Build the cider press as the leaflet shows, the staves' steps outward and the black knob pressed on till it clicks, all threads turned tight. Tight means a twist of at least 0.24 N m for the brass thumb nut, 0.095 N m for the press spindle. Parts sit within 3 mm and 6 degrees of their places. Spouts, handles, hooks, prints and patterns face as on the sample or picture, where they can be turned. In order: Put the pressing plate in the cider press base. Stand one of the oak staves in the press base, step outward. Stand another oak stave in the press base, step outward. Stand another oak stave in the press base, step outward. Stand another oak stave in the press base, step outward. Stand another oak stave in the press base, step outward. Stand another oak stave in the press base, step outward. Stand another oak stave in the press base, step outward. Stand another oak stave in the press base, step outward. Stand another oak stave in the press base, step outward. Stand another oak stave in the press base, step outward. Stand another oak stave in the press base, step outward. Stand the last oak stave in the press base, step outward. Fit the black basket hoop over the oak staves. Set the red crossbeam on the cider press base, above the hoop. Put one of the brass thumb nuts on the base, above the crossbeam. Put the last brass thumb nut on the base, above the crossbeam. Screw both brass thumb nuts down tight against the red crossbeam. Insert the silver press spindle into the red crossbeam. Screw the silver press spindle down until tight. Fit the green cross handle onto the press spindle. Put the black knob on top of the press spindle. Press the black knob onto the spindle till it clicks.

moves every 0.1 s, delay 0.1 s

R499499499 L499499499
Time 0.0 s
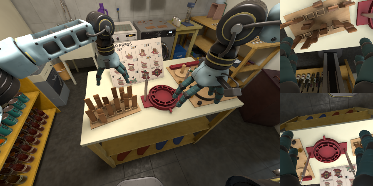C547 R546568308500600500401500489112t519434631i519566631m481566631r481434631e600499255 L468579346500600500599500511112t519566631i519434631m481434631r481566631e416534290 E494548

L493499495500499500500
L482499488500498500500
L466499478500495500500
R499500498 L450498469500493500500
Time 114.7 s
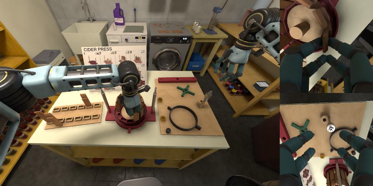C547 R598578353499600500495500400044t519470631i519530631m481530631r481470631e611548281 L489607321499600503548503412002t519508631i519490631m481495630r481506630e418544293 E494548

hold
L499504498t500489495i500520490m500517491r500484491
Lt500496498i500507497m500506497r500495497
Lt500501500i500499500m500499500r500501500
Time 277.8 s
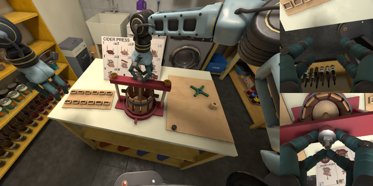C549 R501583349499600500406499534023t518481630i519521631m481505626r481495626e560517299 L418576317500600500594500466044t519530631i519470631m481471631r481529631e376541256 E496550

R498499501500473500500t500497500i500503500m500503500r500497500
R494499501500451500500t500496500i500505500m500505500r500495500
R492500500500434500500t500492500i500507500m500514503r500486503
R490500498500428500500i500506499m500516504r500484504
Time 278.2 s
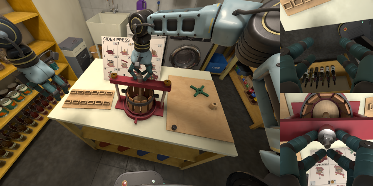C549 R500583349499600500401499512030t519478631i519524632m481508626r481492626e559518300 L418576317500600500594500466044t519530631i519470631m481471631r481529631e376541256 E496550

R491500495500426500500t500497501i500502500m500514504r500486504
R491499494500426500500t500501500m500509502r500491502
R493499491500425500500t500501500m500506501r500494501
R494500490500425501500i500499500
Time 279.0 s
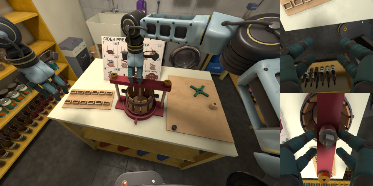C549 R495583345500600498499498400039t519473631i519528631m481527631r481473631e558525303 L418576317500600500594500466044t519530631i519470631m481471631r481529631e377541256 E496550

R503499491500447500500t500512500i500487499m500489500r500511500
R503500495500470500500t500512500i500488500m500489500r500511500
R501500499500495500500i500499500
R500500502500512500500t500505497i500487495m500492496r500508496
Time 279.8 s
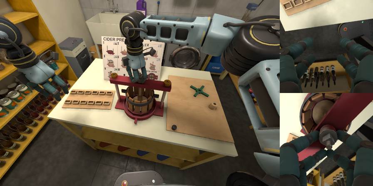C549 R495583343502600498545498411024t518483630i519523631m481505625r481495625e559526303 L418577317500600500594500466044t519530631i519470631m481471631r481529631e377541256 E496550

R501499503501527500500m500476484r500524484
R501499503500527501500
R501499503500527501500
R501499503500527500500
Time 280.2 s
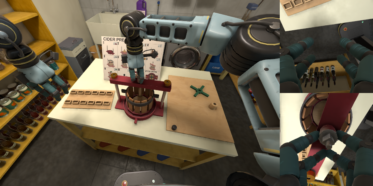C549 R494583345501600498515498401023t518483630i519522631m481505625r481495625e558525303 L418576317500600500594500466044t519530631i519470631m481471631r481529631e377541256 E496550

R502499503501527500500
R502499503501527500500
R502499503501527500500
R502499503500527500500
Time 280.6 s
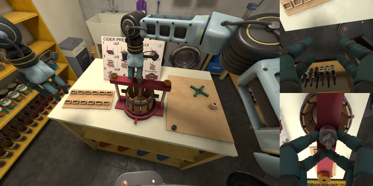C549 R495583346500600498484498401023t518483630i519522631m481505625r481495626e558525303 L418576317500600500594500466044t519530631i519470631m481471631r481529631e376541256 E496550

R503499503500527500500
R503499503501527500500
R503499502501527500500
R503499502501527500500
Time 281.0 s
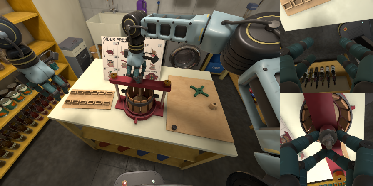C549 R495583347499600498454498411023t518483630i519522631m481505625r481495626e557524303 L418576317500600500594500466044t519530631i519470631m481471631r481529631e376541256 E496550

R503499502500527500500
R504500502500527500500e497495498
R504500502500527500500
R504499501500526500500
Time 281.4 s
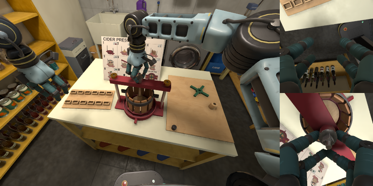C549 R496583348499600499430498429023t518483630i519522631m481505625r481495626e557523302 L418576317500600500594500466044t519530631i519470631m481471631r481529631e376541256 E496550

R503499501500519500500
hold
R501500499500500500500
R500500499
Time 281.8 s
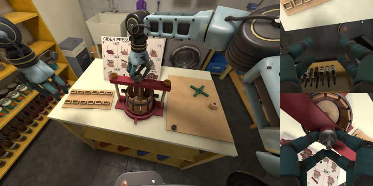C549 R497583349498600499415498447023t518483630i519522631m481505625r481495626e558522302 L418576317500600500594500466044t519530631i519470631m481471631r481529631e376541256 E496550

R500500499500497500500
hold
hold
Rt501524489i499459477m500478486r500522486
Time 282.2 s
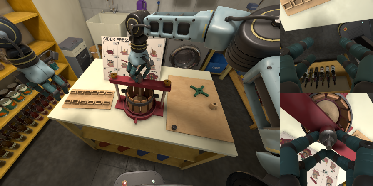C549 R497583349498600499417498445024t518482630i519522631m481505626r481495626e558522302 L418576317500600500594500466044t519530631i519470631m481471631r481529631e376541256 E496550

Rt500511496i500479493m500489494r500511494
Rt500499500i500501500m500501500r500499500
Rt500498500i500503500m500502500r500498500
Rt500496500i500504500m500504500r500496500
Rt501490501i500510500m500515503r500485503
Rt501488501m500518504r500482504
Rt501493501i500503500m500517504r500483504
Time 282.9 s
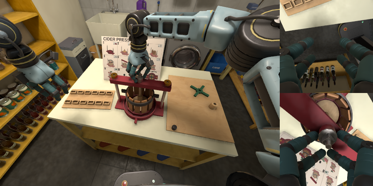C549 R497583349499600499417498445034t518477630i519527631m481510627r481489627e558522301 L418576317500600500594499466044t519530631i519470631m481471631r481529631e377541256 E496550

Ri500499500m500512502r500489502
Rm500507501r500493501
Rm500504501
R501491499
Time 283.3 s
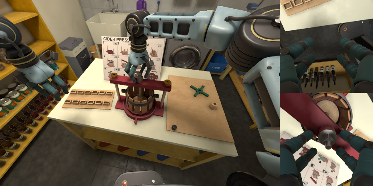C549 R497583349499600499417498445045t519470631i519531631m481527630r481473630e558522301 L418576317500600500594500466044t519530631i519470631m481471631r481529631e376541256 E496550

R501478499t500503500i500497500m500499501r500502501
R501463499t500505500i500495500m500495500r500504500
R502453498t500505500i500495500
R516459501500492500500t500505500i500494500m500495500r500505500
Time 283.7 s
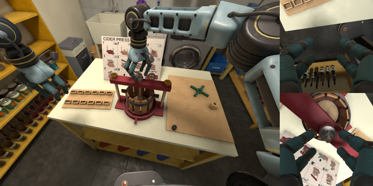C549 R497578349498600499417498445040t519472631i519529631m481528631r481473631e558520300 L418576317500600500594500466044t519530631i519470631m481471631r481529631e376541256 E496550

R535475504501482500500t500505499i500493499m500493499r500507499
R555498508501473500500t500502500i500498500m500499500r500501500
R567518510501467500500t500501500i500499500m500499500r500501500
R572531511500464500500
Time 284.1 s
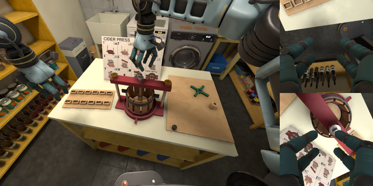C549 R506568350499600499426499433028t519478631i519522631m481522631r481478631e564517299 L418576317501600500594499466044t519530631i519470631m481471631r481529631e377541256 E496550

R572537511500463500500
R571538511501463500500
R571538511501463500500e543521491
R571538511501463499500
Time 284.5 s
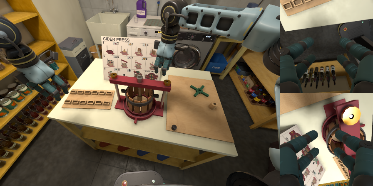C549 R528579354498600499459498409028t519478631i519523631m481522631r481478631e581523298 L418576317500600500594499466044t519530631i519470631m481471631r481529631e376541256 E496550

R572538511501463499500
R572538511501463499500
R572538511501463499500
R571537511501463500500
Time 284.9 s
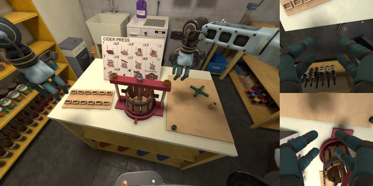C549 R552592358499600499500499400028t519478631i519523631m481522631r481478631e594531294 L418576317500600500594500466044t519530631i519470631m481471631r481529631e376541256 E496550

R571537511501463500500
R570539511501464499500
R568541511502464499500
R560548509502469499500
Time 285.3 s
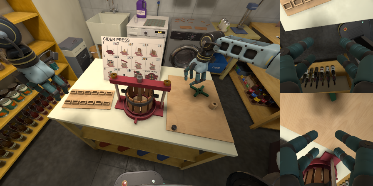C549 R575604362499600499541500409028t519478631i519523631m481522631r481478631e601539291 L418576317500600500594500466044t519530631i519470631m481471631r481529631e376541256 E496550

R549555507501474499500
R533555505501483499500
R518547503501490499500e490520509
R506531501
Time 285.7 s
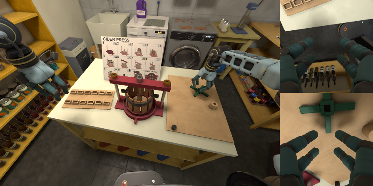C549 R592621365500600499567500426028t519478631i519523631m481522631r481478631e601547291 L418576317500600500594500466044t519530631i519470631m481471631r481529631e376541256 E496550

hold
R499505499
hold
hold
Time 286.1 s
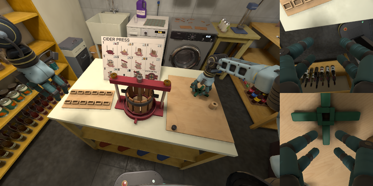C549 R594629366500600500570500428028t519478631i519523631m481522631r481478631e600550292 L418576317500600500594500466044t519530631i519470631m481471631r481529631e376541256 E496550

hold
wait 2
R499499499
R498499499
hold
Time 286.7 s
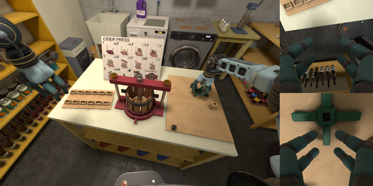C549 R594629366500600500570500428028t519478631i519523631m481522631r481478631e599550293 L418576317500600500594500466044t519530631i519470631m481471631r481529631e376541256 E496550

hold
hold
R500507498
R501514498
R501520498
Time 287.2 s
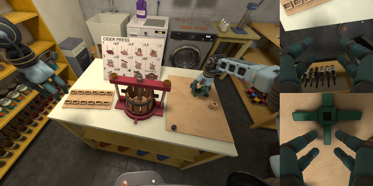C549 R594630366500600500570500428028t519478631i519523631m481522631r481478631e599550293 L418576317500600500594500466044t519530631i519470631m481471631r481529631e376541256 E496550

R501519498
R500514498
hold
hold
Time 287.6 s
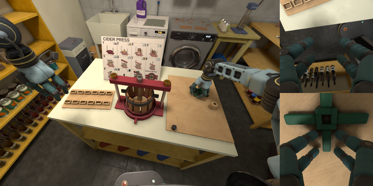C549 R594636366500600500570500428028t519478631i519523631m481522631r481478631e598554294 L418576317500600500594500466044t519530631i519470631m481471631r481529631e376541256 E496550

Rt500506500i500494500m500494500r500505500
Rt500512500i500488500m500488500r500511500
Rt500507500i500493500m500494500r500506500
Rt500508497i500486495m500487495r500513496
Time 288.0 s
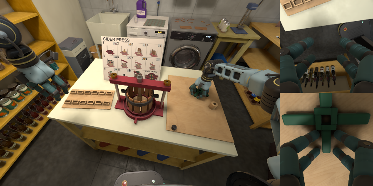C549 R594637366500600500570500428019t519483631i519519631m481518631r481482631e598554294 L418576317500600500594500466044t519530631i519470631m481471631r481529631e376541256 E496550

Rt500514493i500478489m500478489r500522490
Rt500519489i500471483m500471483r500529484
Ri500472484m500472484
Rt500518491
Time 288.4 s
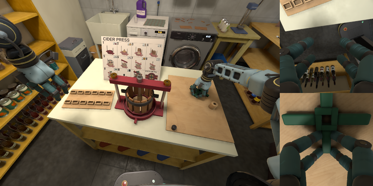C549 R594637365500600500570500428010t519487630i519514630m481513630r481487630e598554294 L418576317500600500594500466044t519530631i519470631m481471631r481529631e376541256 E496550

Rt500517492r500527485
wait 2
R500486499
R497473499500499500500
R487456499500498500500
R472447499500497500500
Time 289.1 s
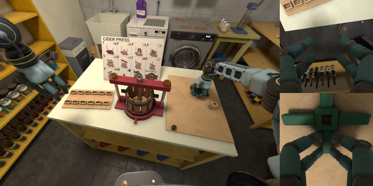C549 R594634365500600500570500429010t519487630i519513630m481513630r481487630e599552293 L418576317500600500594500466044t519530631i519470631m481471631r481529631e376541255 E496550

R455446499500495500500
R442450499500494500500
R433455499500492500500
R430458500500492500500e476479514
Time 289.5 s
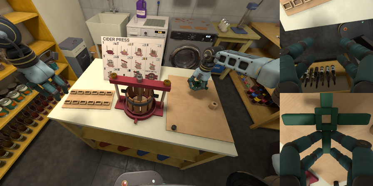C549 R582618366500600500573500432010t519487630i519513630m481513630r481487630e599545293 L418576317500600500594500466044t519530631i519470631m481471631r481529631e376541256 E496550

R430458498500492500500
R430458495500492500500
R431457491500492500500
R433457487500492500500
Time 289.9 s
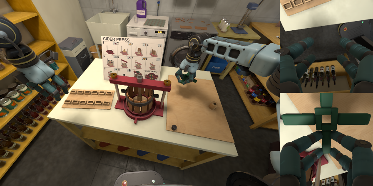C549 R559604366500600500579500439010t519487630i519513630m481513630r481487630e592538296 L418576317500600499594500466044t519530631i519470631m481471631r481529631e376541255 E496550

R434457482500492500500
R436458478500492500500
R437458473500492500500
R439458469500492500500e473477502
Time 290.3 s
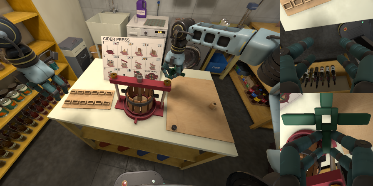C549 R537590361500600500584500446010t519487630i519513630m481513630r481487630e584531299 L418576317500600500594500466044t519530631i519470631m481471631r481529631e376541255 E496550

R441458464500492500500
R443458461500492501500
R444459459500492501500
R445461458500492500500
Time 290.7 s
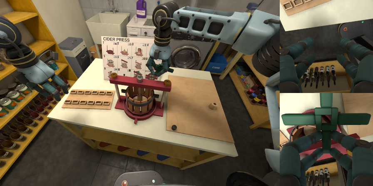C549 R517577351500600500589500454010t519487630i519513630m481513630r481487630e575524300 L418576317500600500594500466044t519530631i519470631m481471631r481529631e376541255 E496550

R447469459500493500500
R451479462500493500500
R466498473
R483513485
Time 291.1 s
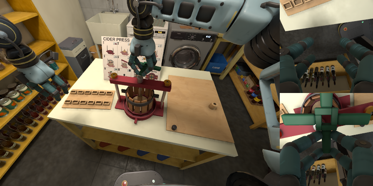C549 R499566338501600500592500462010t519487630i519513630m481513630r481487630e566518299 L418576317500600500594500466044t519530631i519470631m481471631r481529631e376541256 E496550

R496516495
hold
R502503499
hold
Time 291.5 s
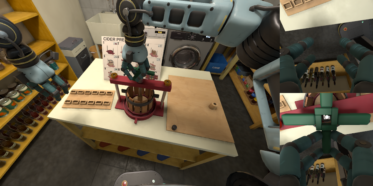C549 R495570334500600500593500464010t519487630i519513630m481513630r481487630e564519300 L418576317500600500594500466044t519530631i519470631m481471631r481529631e377541256 E496550

hold
hold
hold
Rt500516493r500527484
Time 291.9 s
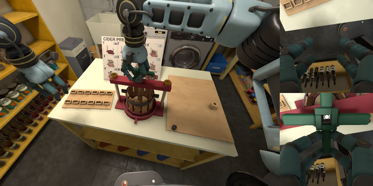C549 R495570334500600500593500464010t519487630i519513630m481513630r481487630e564519300 L418576317500600500594500466044t519530631i519470631m481471631r481529631e377541256 E496550

R503499500
R503499499
R503499499
hold
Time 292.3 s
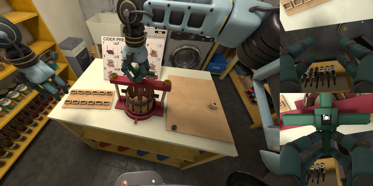C549 R495570334500600500593500464010t519487630i519513630m481513630r481487630e564519300 L418576317500600500594500466044t519530631i519470631m481471631r481529631e376541256 E496550

R502499499
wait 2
R501502499501500500500
R501505498
R501507498501500499500
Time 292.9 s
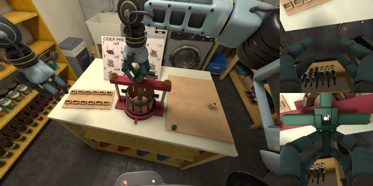C549 R495571334500600500593500464010t519487630i519513630m481513630r481487630e564520300 L418576317500600500594500466044t519530631i519470631m481471631r481529631e376541256 E496550

R501507498e497499500
R501504499501500499500
R501502499
hold
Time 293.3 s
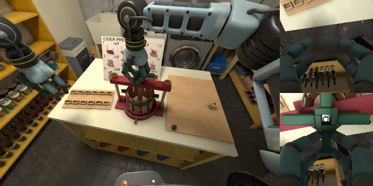C549 R495573334501600500593499464010t519487630i519513630m481513630r481487630e564520300 L418576317500600500594500466044t519530631i519470631m481471631r481529631e376541256 E496550

hold
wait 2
R501500498
R500502498
R500504498
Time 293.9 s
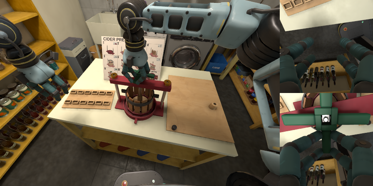C549 R495574334501600501593499464010t519487630i519513630m481513630r481487630e564519300 L418576317500600500594500466044t519530631i519470631m481471631r481529631e376541256 E496550

R501505498
R501506499
R502505499
R502505499
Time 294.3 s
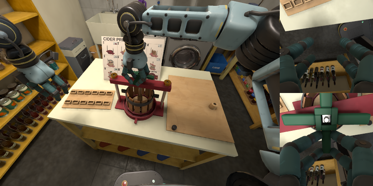C549 R495576334501600501593499464010t519487630i519513630m481513630r481487630e564520300 L418576317500600500594500466044t519530631i519470631m481471631r481529631e377541256 E496550

R501505498
R501505498
R501505499
hold
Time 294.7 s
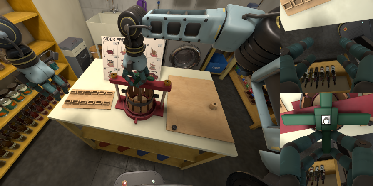C549 R495578334501600501593499464010t519487630i519513630m481513630r481487630e564521301 L418576317500600500594500466044t519530631i519470631m481471631r481529631e376541256 E496550

hold
R501498499
hold
hold
